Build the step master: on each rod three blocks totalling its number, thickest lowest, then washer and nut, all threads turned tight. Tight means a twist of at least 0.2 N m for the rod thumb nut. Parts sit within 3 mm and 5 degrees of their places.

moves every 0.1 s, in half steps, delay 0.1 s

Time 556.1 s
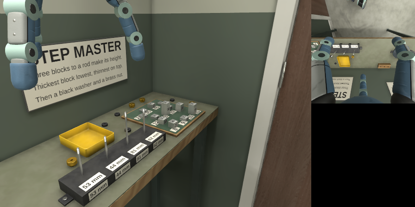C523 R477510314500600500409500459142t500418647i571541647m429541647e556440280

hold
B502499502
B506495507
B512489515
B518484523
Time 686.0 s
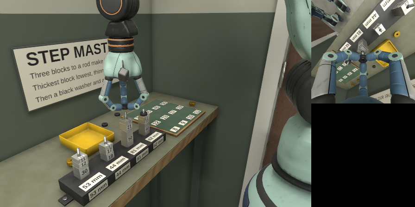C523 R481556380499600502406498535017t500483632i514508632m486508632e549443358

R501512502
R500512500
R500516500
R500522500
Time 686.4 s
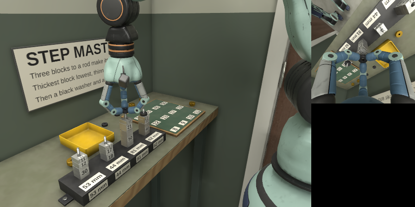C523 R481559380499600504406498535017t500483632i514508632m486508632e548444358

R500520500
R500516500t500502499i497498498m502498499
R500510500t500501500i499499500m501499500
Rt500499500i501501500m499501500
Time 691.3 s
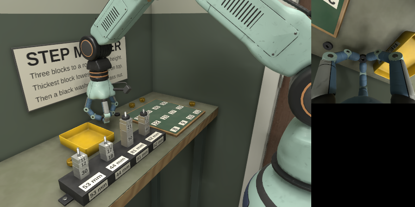C523 R456583419501600500444500417017t500482632i515508632m487507633e517473383

R517440432500478500500
R522444411500472500500
R525452397499470498500
R527458389499468498500
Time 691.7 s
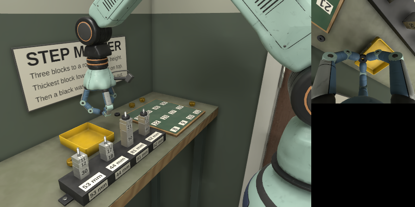C523 R460570403500600500460500409017t500482632i515508632m487507632e524461374

R529466389497468499500
R529470389497468499500
R526476394497474499500
R523482402499480498500
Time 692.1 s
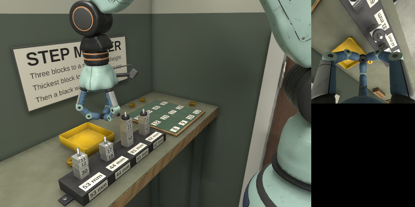C523 R466563379501600500482500402017t500482632i515508632m487507632e534451362

R519496425500486500500
R511510451
R505514474497498499500
R502512493
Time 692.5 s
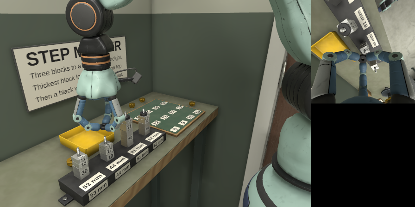C523 R470563365500600501490501400017t500482632i515508632m487507632e538448356

R500508500
hold
hold
hold
R500502500497500503500
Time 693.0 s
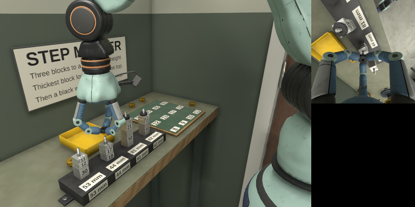C523 R470564364501600500491500400017t500482632i515508632m487507632e537448357

R500506500493500505500
R500510500495500504500
R500512500497500503500
R499512498
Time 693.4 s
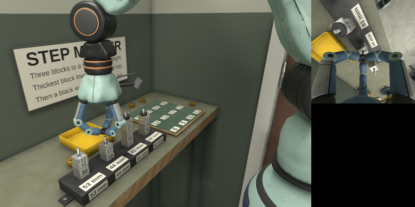C523 R470565364499600497491497400017t500482632i515508632m487507632e538448357

R499512498
R500516500
R500520500
R500520500
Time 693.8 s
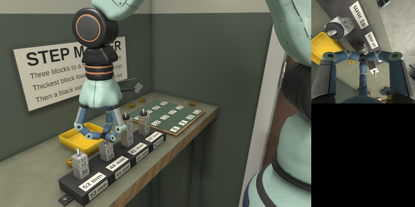C523 R470568364498600496491496401017t500482632i515508632m487507632e536449358

R500516500i497498498m503497498
R500510500t500501499i499499499m501499499
R500506500t500499500i501501500m499501500
Rt500497500i503502500m497502500
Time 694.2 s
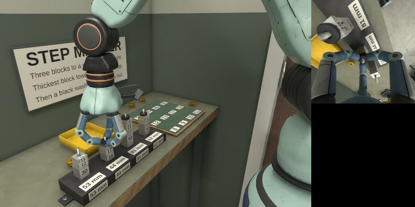C523 R470572364498600496491496401017t500482633i515508633m487507633e534450358

Rt500495500i504503500m496503500
Rt500493500i506504500m493504500
Rt500496500i504503500
hold
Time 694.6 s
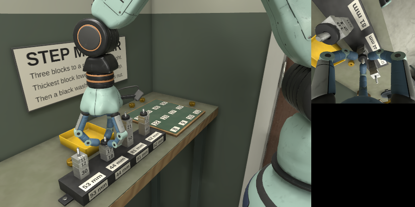C523 R470572364498600496491496401028t500477633i519511633m482510633e534450358

R500498500
R500484500
R500470500
R502466499
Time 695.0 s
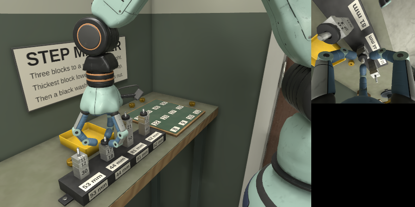C523 R470571364498600496491496401034t500475633i521512633m479512633e535450358

R502470499
R498482501
R498494501
hold
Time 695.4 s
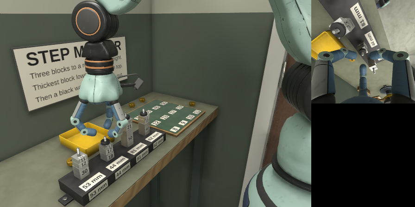C523 R470565364498600496491496401034t500475633i521512633m478512633e538448357

R500500500
hold
Rt500494506i506503506m494503506
Rt500480513i521512514m479512514
Rt500458515i534519515m467520515
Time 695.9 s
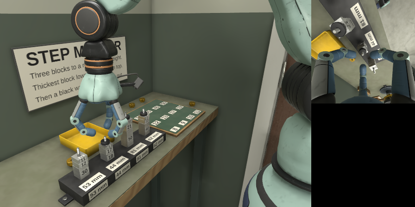C523 R470565364498600496491496401041t500471636i525514636m475514637e538448357

Rt500457508i538522508m462522508
Rt500468501
Rt500482497i517510497m482510497
Rt500491498
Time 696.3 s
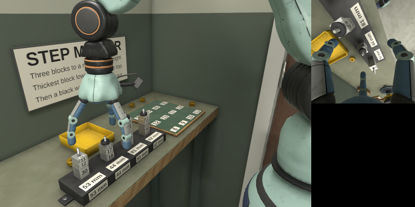C523 R470565364498600496491496401134t500424648i565537648m435537649e538448357

hold
hold
hold
R499500509500504500500t500510500i491495500m508495500
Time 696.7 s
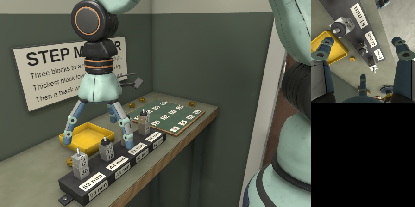C523 R470565364498600496491496401142t500418646i570541646m429541647e538448357

R499500520499510498500t500513500i489494500m511494500
R498502535499518498500t500512500i490494500m510495500
R496504553499530498500t500508500i490494500m509495500
R494504570499546498500t500506500i490494500m510494500
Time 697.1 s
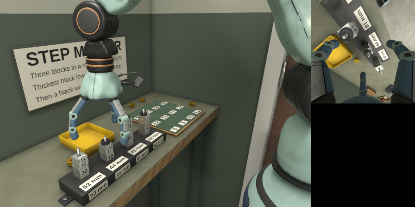C523 R470565370498600496480496402121t500431647i559534647m440535647e538448358

R492502582499560498500t500505500i490494500m509494500
R492504582499568498500t500505500i490494500m509495500
R494504579499570498500t500507500i490494500m510495500
R495504577501572497500t500508500i490494500m510495500
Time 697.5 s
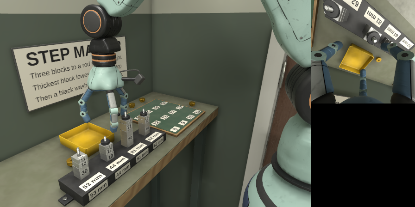C523 R468566387498600496438495421098t500438647i547527647m451528647e535451364

R495502572501572497500t500509500i490494500m510494500
R494504570499572498500t500509500i490494500m510494500
R494502569499572498500t500508500i489494500m510494500
R494504570499574498500t500510500i489494500m511494500
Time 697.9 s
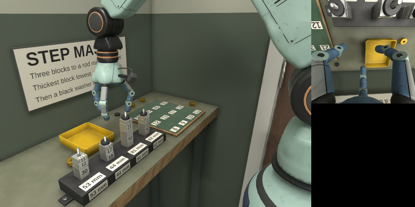C523 R467566403498600496406497465072t500450647i535520647m464521647e532455371

R494504570499572498500t500512500i489494500m511493500
R494506570499572498500t500512500i490494500m511493500
R493508573502572499500t500513500i495497500m505497500
R493512577501572497500t500513500i496498500m506497500
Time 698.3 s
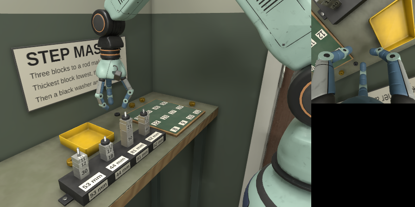C523 R465567418498600497402498520044t500464647i522513647m476514647e529459378

R494518579499570498500i499499500m502499500
R495528577500564500500t500503499i494496498m508496498
R496534570500556500500t500504500i499500500m502499500
R496538551500542500500t500504499i496498499m504498499
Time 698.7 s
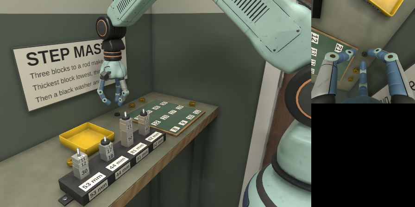C523 R464572435498600498424500565030t500474646i518510646m482511646e525468387

R497540533500526500500t500503500i502501500m498501500
R498534518501512502500i502501500
R499524509503504501500
R501516502
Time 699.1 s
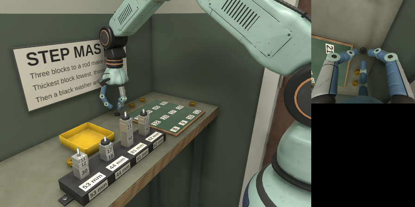C523 R463580442497600498436500577028t500477646i519511646m481511646e522475393

R500508500500500500500
hold
hold
R499500498
hold
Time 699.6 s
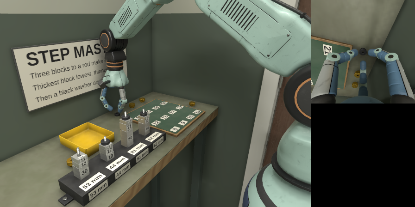C523 R463582442497600498436500577029t500477646i520511646m480512646e521476394

hold
hold
R501512502
R501522502
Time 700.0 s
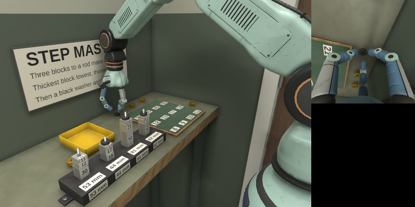C523 R463582442497600498436500577029t500477646i520511646m480512646e521476394

R500522500
R500518500t500504500i496498500m504498500
R500512500t500503499i496498499m504498499
R499506498t500503500i497498500m503498500
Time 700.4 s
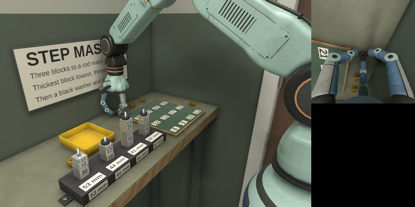C523 R463586442497600498436500577026t500479646i518510646m482511646e520478395

R496502495t500502499i497498499m503498499
R491500488t500503499
R485500478i497499499m503498499
R479500467i498499499
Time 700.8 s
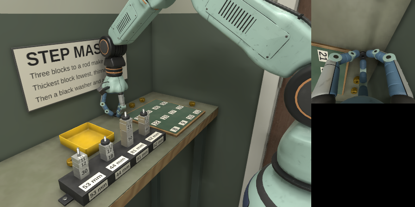C523 R462587440497600498436500577019t500482645i515509646m485509646e520478394

R478500459
R482500453
R493500458
R500500466
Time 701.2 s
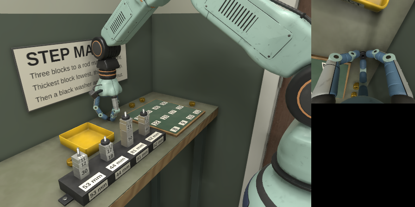C523 R458587431497600498436500577018t500483645i514508645m485508645e518477390

R506500476
R509500484
Ri500499500m501500500
R502496499t500499500i501501500m499501500
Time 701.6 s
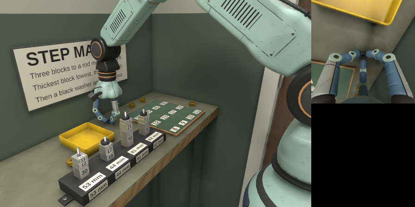C523 R459587426497600498436500577018t500483645i514508645m486508645e519474387

R500488500t500497500i502501500m498501500
R500482500
R500480500t500497501i503502501m497502501
R500480500i503502501m497502501
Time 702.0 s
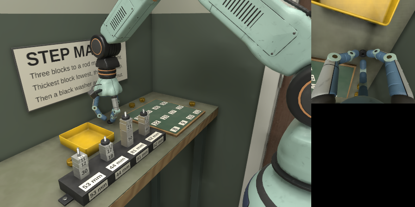C523 R459584426497600498436500577022t500480645i516509645m484509646e519472387

R500488500t500498501
Ri502501501
hold
Rm499500500
R502500499
R511496494
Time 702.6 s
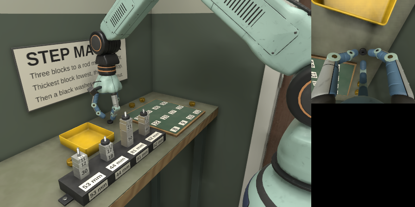C523 R459582426497600498436500577028t500478646i519511647m481511646e520471386

R518492487
R525494482
R526500479
R518504487
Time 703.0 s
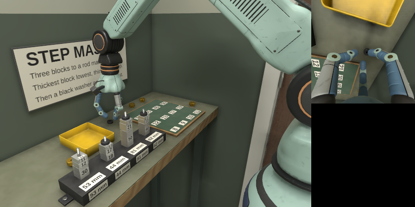C523 R463581424497600498436500577028t500478646i519511647m481511646e523468384

R509506495
R502504499
hold
hold
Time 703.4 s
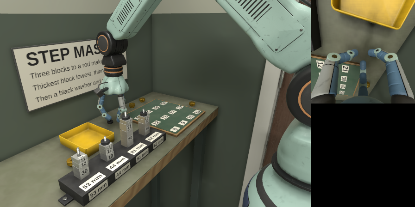C523 R466582422497600498436500577028t500478646i519511647m481511646e524466384

Rt500499500m499501500
Rt500491503i508504503m492505503
Rt500473506i524514506m476514506
Rt500453503i541523503m461523503
Rt500455498i542525497m458524497
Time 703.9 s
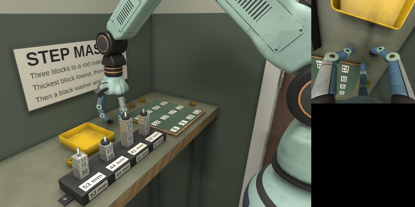C523 R466582422497600498436500577064t500459652i534519652m466520651e524466384

Rt500470495i530517494m470517494
Rt500483495i515509495
hold
hold
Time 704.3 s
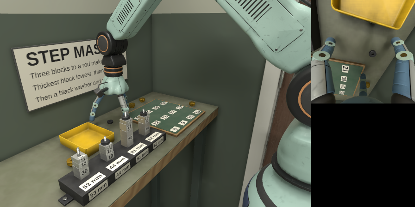C523 R466582422497600498436500577142t500419647i570540647m430540647e524466384

R498500501t500506500i496497499m505497500
Rt500514500i490494500m511494500
R496498501t500513500i491495500
R495496504t500510499i491495499m509495499
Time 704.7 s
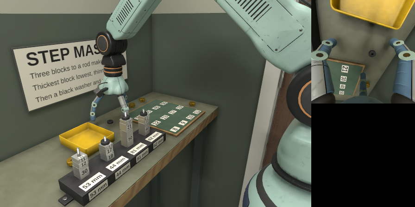C523 R465582422497600498436500577129t500427647i563536647m437536647e523467384

R493494505t500506500i491495500m510495500
R491494505501500497500t500505500i491495500m510494500
R489494506t500505500i490494500m511494500
R488496509501500497500t500506500i490495500m510494500
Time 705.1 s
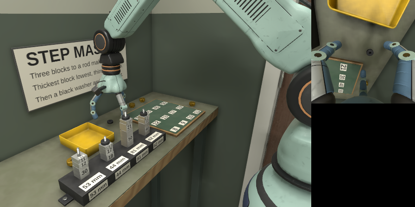C523 R464580423498600499436500577106t500436647i553530647m449530647e523467384

R490498508t500507500i490495500m510494500
R489498506t500508500i490494499m510494497
R489500506502500499500t500509500i490494496m510494493
R491504505t500509500i490494492m511494489
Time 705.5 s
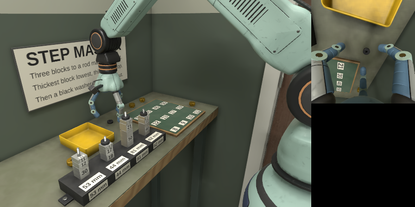C523 R461580425499600499436500577081t500445647i540523646m462522645e521469385

R493508505501500497500t500509500i488493487m511494489
R493510505t500511494i490494490m510494493
R495510504t500512491i491495494m508495497
R497512503t500512488i496498498m503498499
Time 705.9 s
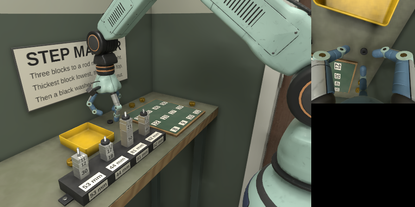C523 R460581426501600500436501577051t500458643i526515634m475515633e520471385

R498512501t500512491i496497499m503498499
R498510501t500509495i497498500
R500506500t500507498
R500506500t500501502i499500500
